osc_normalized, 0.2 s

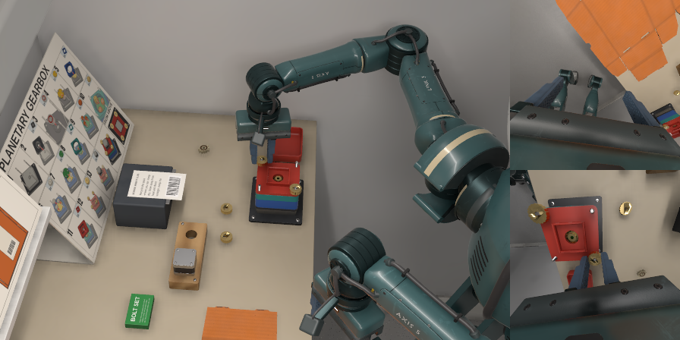R 213 -590 98, 0 0 -100, 89 -45 0, 23. L 410 -73 246, 0 0 -100, 0 -100 0, 110. Base. Camera 877 372 1268, -39 -58 -72, -84 54 2

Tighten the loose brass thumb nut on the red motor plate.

[-0.002, 0.000, -0.001, 0.000, 0.000, -0.690, 0.76, 0.000, 0.000, 0.000, 0.000, 0.000, 0.000, -1.00, 0.000, 0.000, 0.000]
